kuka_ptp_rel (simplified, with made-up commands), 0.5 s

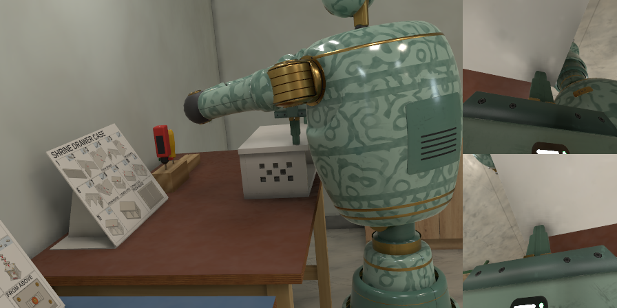R joints 80 25 -57 82 123 -140 -35, 564 -160 977, 2 2 -100, 67 74 3, 0. L joints 87 25 -76 135 135 -131 113, 309 74 976, 2 0 -100, -68 -74 -1, 0. Torso joints 292. Base. Camera -1016 1014 1297, 86 -47 -21, -49 -86 -11

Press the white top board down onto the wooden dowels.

R: PTP_REL {A1 3.88, A2 1.05, A3 -2.08, A4 0.82, A5 4.89, A6 -1.19, A7 2.59}
R: GRIP(0.1)
L: PTP_REL {A1 4.56, A2 -0.23, A3 0.89, A4 0.49, A5 4.24, A6 1.14, A7 1.02}
L: GRIP(1.2)
SET_torso({t1 0.9})
